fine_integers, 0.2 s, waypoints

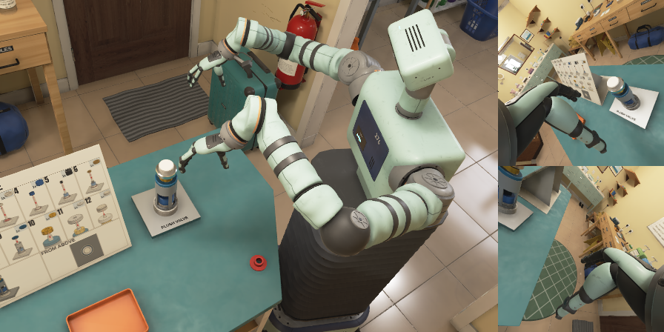R 489 -316 203, 0 0 -100, 100 0 0, 81, tips 13 -10 103, 18 89 104, 3 90 105. L 550 84 301, 0 0 -100, -100 3 0, 81, tips 13 10 103, 18 -89 104, 3 -90 105. Base. Camera 685 735 1105, -23 -61 -76, -97 17 15
48910,-31650,20350,-22217,-22198,69,8060,1259,-1032,10330,1784,8897,10429,338,8961,10529,55040,8445,30150,21832,-22555,31,8060,1277,1032,10332,1777,-8904,10426,344,-8954,10524,0,0,0

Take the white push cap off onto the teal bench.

48828,-31887,20309,-22205,-22194,42,8060,1258,-1031,10331,1785,8896,10429,337,8961,10529,54941,8166,30203,21852,-22589,-6,8060,1277,1032,10332,1780,-8903,10426,345,-8951,10525,528,945,-176
